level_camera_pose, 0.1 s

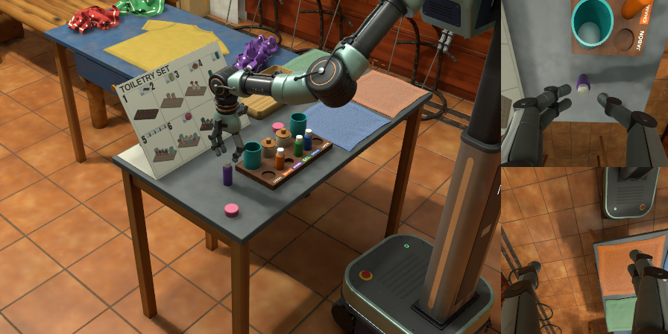R 728 913 1962, 0 100 0, -76 0 -65, 126, tips 0 -75 146, 12 74 147, -12 74 147. L -58 1006 1407, 1 100 0, 73 0 -68, 38, tips 0 28 145, 12 -27 147, -12 -27 146. Base. Camera 1117, 0 60 80, 100 -1 0
R682728741500600500424500435126t500500500i500500500m500500500 L485752602501600500573500432038t500500500i500500500m500500500 B500500500

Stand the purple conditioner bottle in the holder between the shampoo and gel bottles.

R682728740 L485754602500600500573500432038i500500499
